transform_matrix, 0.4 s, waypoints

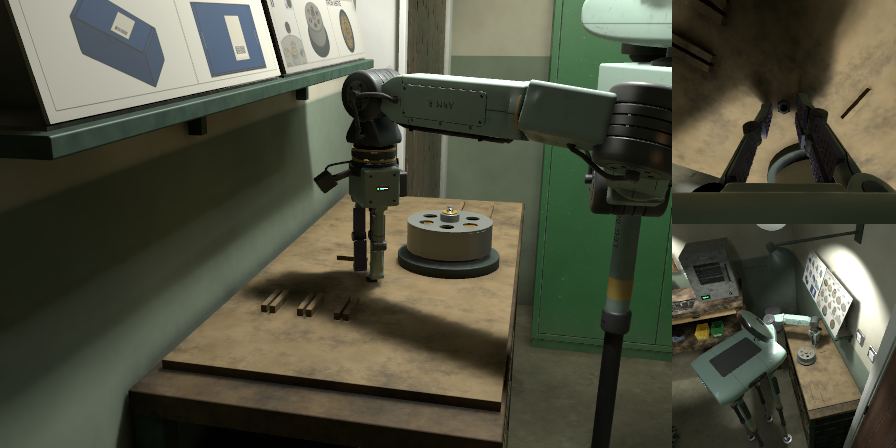R 643 -27 901, 0 0 -100, -5 -100 0, 30. Camera 997 931 1244, -29 -92 -27, -95 30 -1
matrix: 0.999 -0.047 0.002 0.643 -0.047 -0.999 0.001 -0.027 0.002 -0.001 -1.000 0.901; gripper: 0.030

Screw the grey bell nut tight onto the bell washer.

matrix: 0.999 -0.047 0.002 0.643 -0.047 -0.999 0.001 -0.027 0.002 -0.001 -1.000 0.892
